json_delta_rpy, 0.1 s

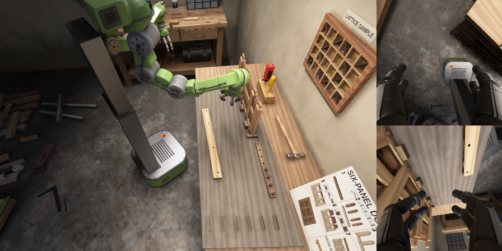R 417 -429 223, 28 36 -89, -72 70 6, 51, tips 18 -34 147, 18 34 146, -18 34 147, -18 -34 147. L 425 314 231, 0 0 -100, 0 -100 0, 126, tips 18 74 147, 18 -74 147, -18 -74 147, -18 74 147. Base. Camera -202 -970 989, 31 54 -78, 81 -58 -8

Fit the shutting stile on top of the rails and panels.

{"right": {"position": {"x": -21.8, "y": -6.7, "z": -14.5}, "rotation": {"roll": -1.1, "pitch": 0.6, "yaw": 0.6}}}
